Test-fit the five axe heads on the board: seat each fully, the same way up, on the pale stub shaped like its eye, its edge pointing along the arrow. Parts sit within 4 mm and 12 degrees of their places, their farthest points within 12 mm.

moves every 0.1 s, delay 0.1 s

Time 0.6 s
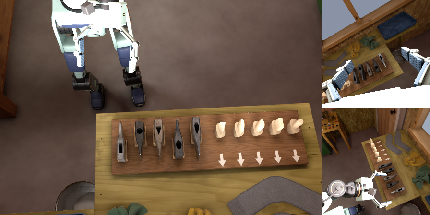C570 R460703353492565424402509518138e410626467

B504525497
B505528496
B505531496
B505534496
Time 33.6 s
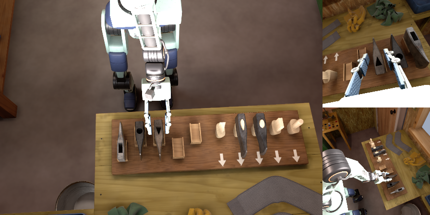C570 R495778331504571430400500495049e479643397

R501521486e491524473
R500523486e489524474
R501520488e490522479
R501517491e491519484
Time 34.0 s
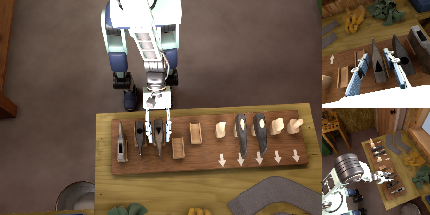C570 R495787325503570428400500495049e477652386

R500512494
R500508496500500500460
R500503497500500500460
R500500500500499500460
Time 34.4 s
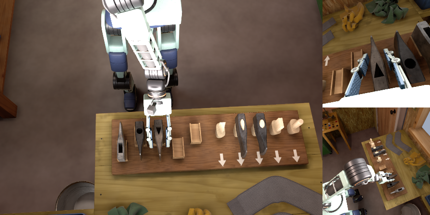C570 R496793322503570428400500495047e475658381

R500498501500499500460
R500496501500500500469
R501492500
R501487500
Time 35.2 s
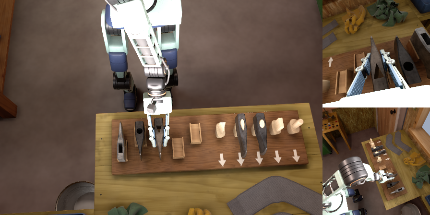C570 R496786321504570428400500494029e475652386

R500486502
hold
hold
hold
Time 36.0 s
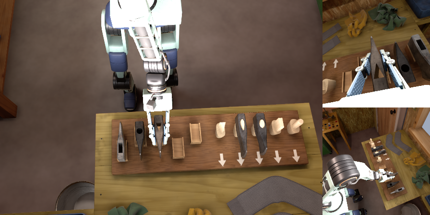C570 R496778322504569428400500495029e476644395

R525464503499500500500
R536468503
R546476504498500500500
R549484503
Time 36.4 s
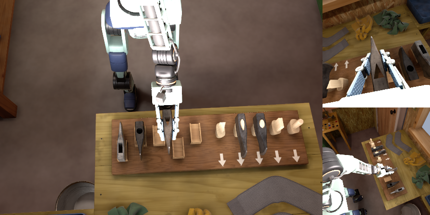C570 R508764322503569427400500495029e485637406

R551491504498499499500
R552493504498499499500
R552497505498499500500
R551499504
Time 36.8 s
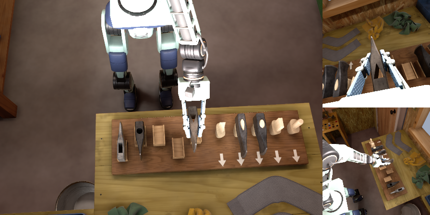C570 R531762324504566425400500495029e496640406

R548503504499499499500
R542506504
R532509504
R522510503
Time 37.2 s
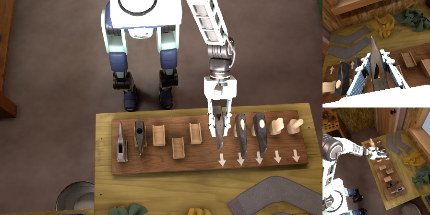C570 R549765325504565424400500494029e505645403

R511509502
R504506501
hold
R499498502
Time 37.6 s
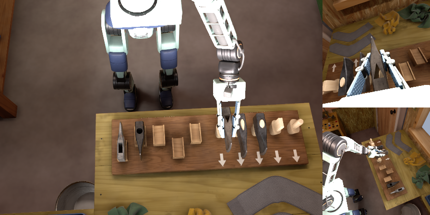C570 R556770325505565424400500494029e510650399

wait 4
R499496502
hold
R499496502
hold
hold
R499500501
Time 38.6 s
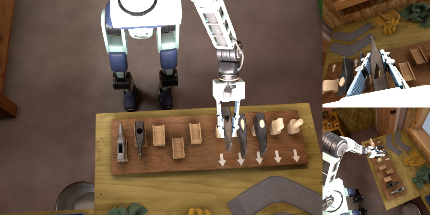C570 R555770326505565424400500494029e510650399

R499503500500501500500
R499505500
R500504501
R500503502
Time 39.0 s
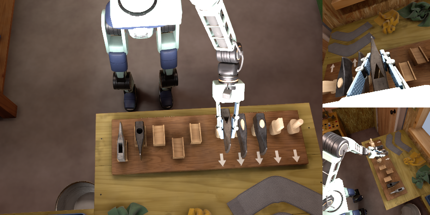C570 R555773325504565424400500495029e511652398

R500503502
R500504503
R499505503
R499509503
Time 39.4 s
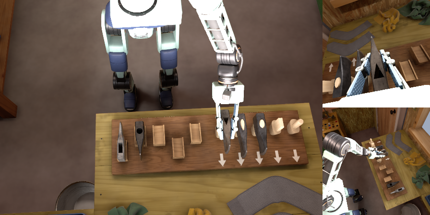C570 R555776325504565424400500495029e512654396

R499515503
R499520504
R499521503
R499518503
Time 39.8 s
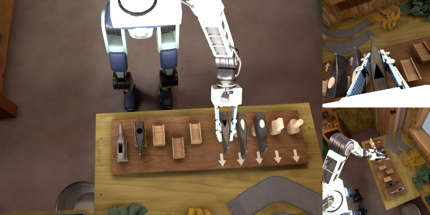C570 R555784325504564423400500495029e516661391

R499514503
R499509503
R499506504
R499507504
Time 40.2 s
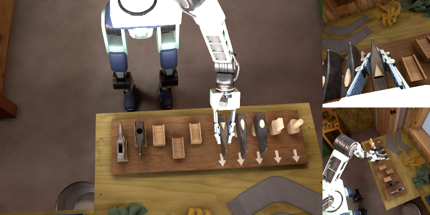C570 R555789325504564423400500495029e517664390

hold
hold
R499503503
R499503501501500500515
R499501501
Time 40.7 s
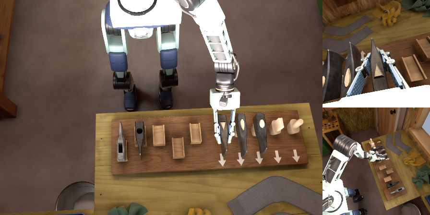C570 R555789325504564423400500495029e517664390

R499499501
R499494504500500500500
R500489507
R500479512
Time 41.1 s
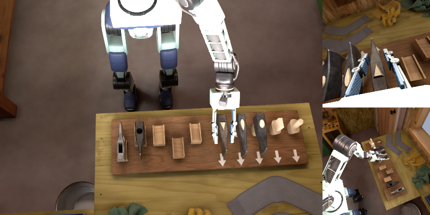C570 R555788325504564423400500495046e517663390

R499470517
R495468518
R489470515e483474518
R475476511
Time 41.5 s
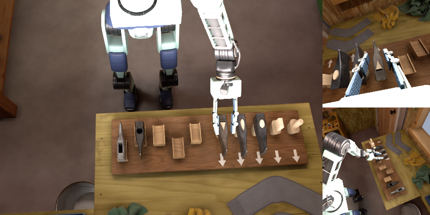C570 R554776332504564423400500495046e513653398

R461481507501500500503
R452487503502500500500
R447493500503501501500
R445497497503501501500
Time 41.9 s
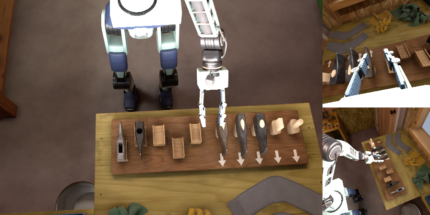C570 R537767335505566425400500494049e498641405

R446499496503500500500
R446500496503500500500
R446502496
R446504496502500501500
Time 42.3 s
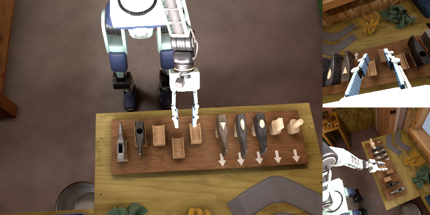C570 R516767334505568427400501494049e488637407

R448505496503500501500
R456506497503501500500
R466508497e472504494
R470509497501500500500e460508491
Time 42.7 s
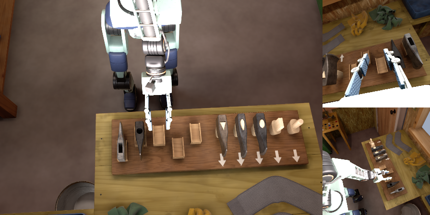C570 R494769332504571430400500494049e476636407

R471511497e448512489
R472513497e441518489
R479513498500500500500e450519491
R488510498e467515494
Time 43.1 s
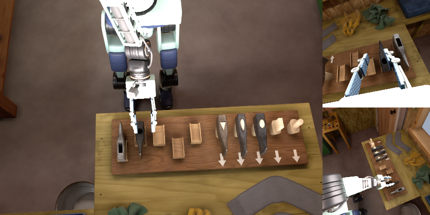C570 R479775331504572431400500495049e450643402

R495506499e483509497
Re494504499
hold
hold
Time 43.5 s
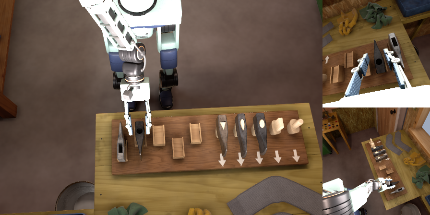C570 R477777330504572431400500495049e446646401

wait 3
R500501500
hold
hold
R500502498
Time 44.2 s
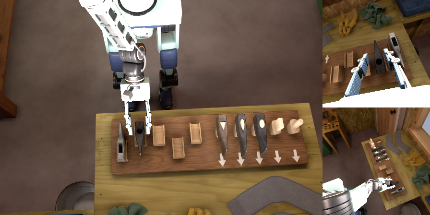C570 R477777330504572431400500495049e446646401

R500506496
R500513494
R500518491e488521482
R500521488e484526480
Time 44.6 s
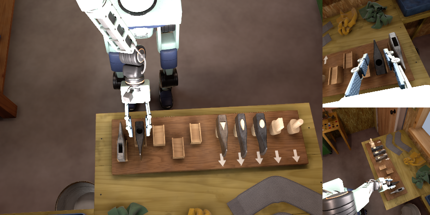C570 R477781328504572431400500495049e443652396

R500523488e484528481
R500520489e487526484
R501517491e489522488
R501512493e492516491
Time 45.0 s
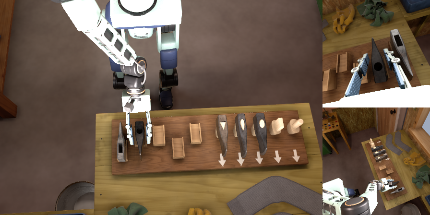C570 R477790323504572431400500495049e437663388

R500507496500500500460e495510495
R500502498500500501460e500504497
R501500500500500502460
R502498500499500505460
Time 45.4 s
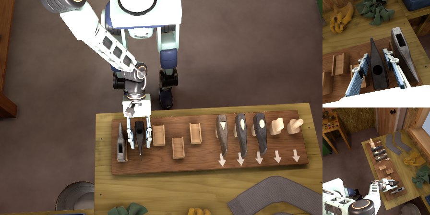C570 R477793322503572431400499495034e437665387

R503496500499500508500
R504495500500500511500
R504494500499500514500
R505494500499500514500
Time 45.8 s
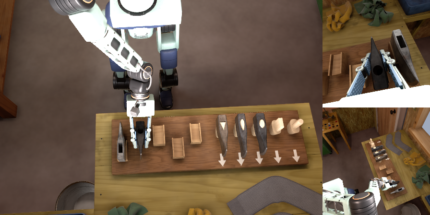C570 R478792322493572430401486495030e448663383

R505493500499500513500
R504492500499500509500
R503489500499500505500
R501485500
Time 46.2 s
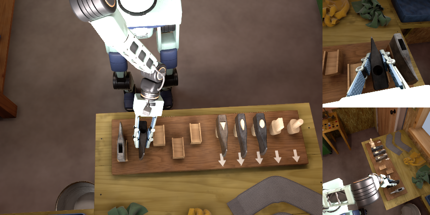C570 R480791322482569430405470495030e458662380

R500482500500500500500
R499478501500500497500
R499479501500500495500
R498483501500500496500
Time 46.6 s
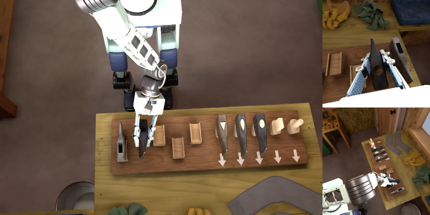C570 R480786322483569430404472495030e457657384

R499489501500500497500
R500493501500500498500
hold
hold
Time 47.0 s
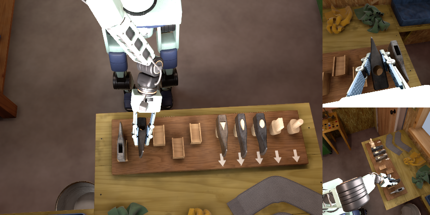C570 R479781322487570430403477495030e455653389

hold
R500492501
R501484501
R507473502
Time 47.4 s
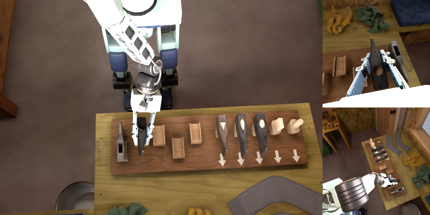C570 R479779322487570430403477495030e456650391

R515465503
R529463502
R540468503500500499500e523484519
R549478503500500498500e521493508
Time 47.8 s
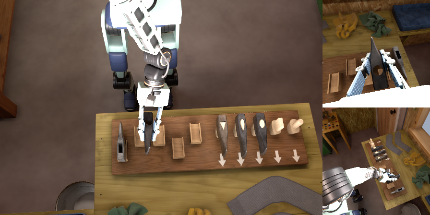C570 R488767322487570430403477495030e463642399

R552485503499499497500e523500499
R554491503499499497500e524505493
R553495503499499497500e524509489
R554497504500499497500
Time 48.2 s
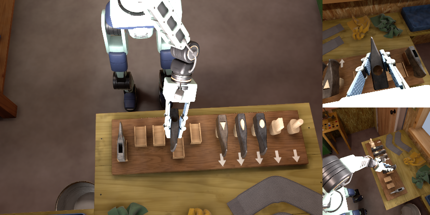C570 R511762323489570429402481496030e472641399

R554497504500499497500
R555497504499499496500
R555497504499499496500
R555497504500499497500e526517487
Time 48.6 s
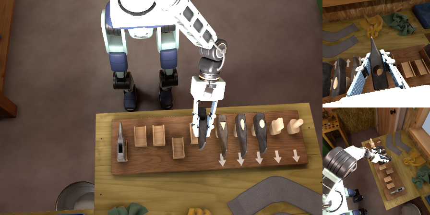C570 R538762325494569428401486495030e486648392

R555496504500499497500
R554496504499499496500
R553496504
R555497504500499497500e531521492
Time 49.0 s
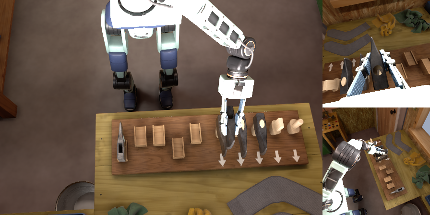C570 R559762326496569428401489495030e495653388

R554497504500500496500e530522493
R554496504499499496500
R554495504499499496500
R554495504499499496500
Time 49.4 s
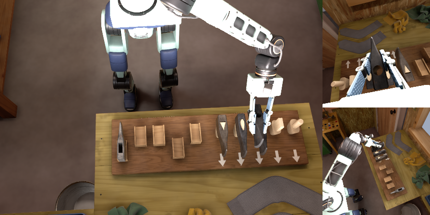C570 R583763327499569427400493495030e509663386

R555495503e534526503
R554497504500499497500
R553499504
R551500503499499498500
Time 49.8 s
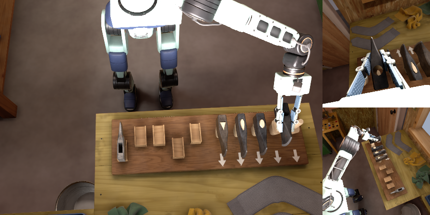C570 R606763329501569427400497495030e524674387

R547502503
R537505502e528532512
R527507501
R514507500
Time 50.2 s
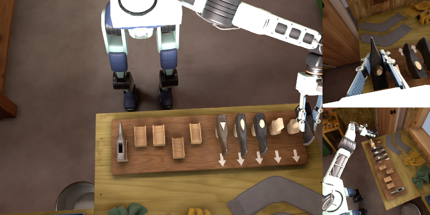C570 R626768330501568427400497495030e542692395

R506503500
R501499500
R499496500500500499500
R499496501
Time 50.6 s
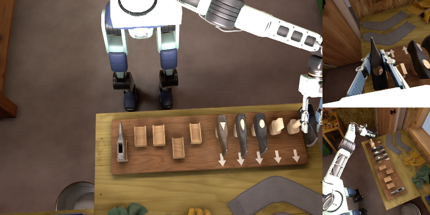C570 R628770330503568427400498494030e543694395

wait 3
R499495501
R499494501
hold
R499496502
